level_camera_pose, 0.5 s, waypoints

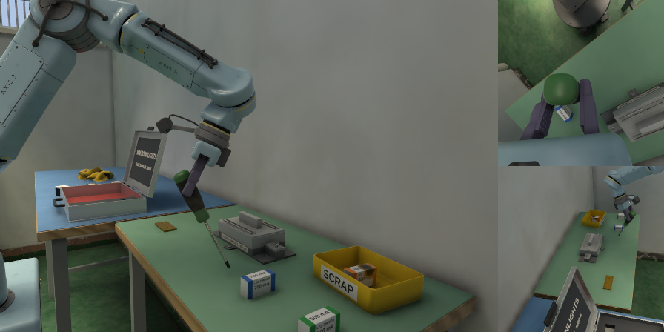R -111 108 589, -41 90 -11, -17 4 99, 32. Base. Camera 278, 0 12 99, 100 -1 0
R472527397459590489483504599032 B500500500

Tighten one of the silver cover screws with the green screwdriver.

R483525399457566439421505561000
